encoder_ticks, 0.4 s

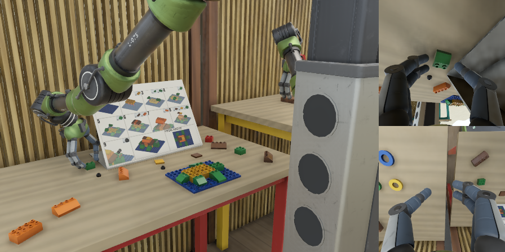R joints 12 19 118 -36 -110 -141, 513 -378 221, -1 0 -100, -30 95 0, 41, tips 0 -30 145, 12 29 147, -12 29 147. L joints 27 46 34 45 -92 100, 633 398 29, -23 -22 -95, 56 -83 6, 49, tips 0 34 146, 12 -33 147, -12 -32 147. Torso joints 581. Base. Camera -451 475 438, 88 -38 -27, -40 -92 -1
2190,2267,3387,1633,794,442,41,0,-30,145,12,29,147,-12,29,147,2355,2576,2435,2565,1001,3187,49,0,34,146,12,-33,147,-12,-32,147,581,0,0,2048

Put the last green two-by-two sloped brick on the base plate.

2190,2267,3387,1633,794,442,42,0,-29,145,12,29,147,-12,29,147,2354,2588,2398,2564,1020,3168,50,0,34,146,12,-33,147,-12,-33,147,581,0,0,2048
